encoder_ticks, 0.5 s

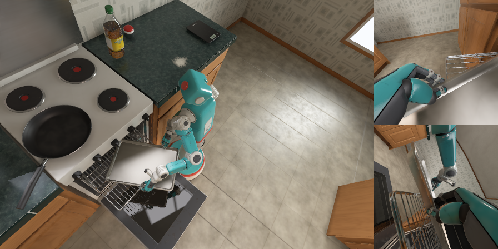R joints 37 -5 -89 99 50 -32 -44, 104 234 623, -3 63 -78, -47 68 56, 0, tips 10 27 82, 15 35 82, 4 34 82, -7 29 37, -14 28 34. L joints -37 6 76 111 32 -48 80, 40 500 626, 56 30 -77, 50 -87 3, 0, tips 10 -21 81, 15 -34 83, 4 -29 81, -7 -29 37, -14 -29 33. Torso joints 117. Camera -138 621 1726, 18 -48 -86, -78 -60 18
2472,1997,1032,3172,2620,1685,1553,0,10,27,82,15,35,82,4,34,82,-7,29,37,-14,28,34,1628,2111,2915,3308,2407,1500,2953,0,10,-21,81,15,-34,83,4,-29,81,-7,-29,37,-14,-29,33,117

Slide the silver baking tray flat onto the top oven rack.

2431,2007,1073,3151,2479,1710,1644,0,15,63,52,12,21,74,1,12,60,-7,29,36,-14,28,34,1717,2217,2827,3266,2365,1493,2935,0,16,-58,54,8,-8,63,3,-20,74,-6,-28,37,-14,-28,33,118
